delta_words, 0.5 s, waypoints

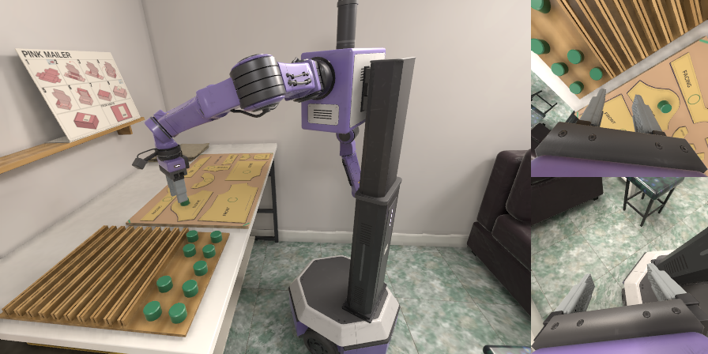R 556 820 1115, 42 75 -51, -59 -19 -78, 94. L -290 348 685, 0 100 0, -63 0 78, 48. Base. Camera 1286, -3 41 91, 100 7 0

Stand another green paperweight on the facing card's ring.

R right 0 L right 71 down 14 near 215 ccw 3 B500500500
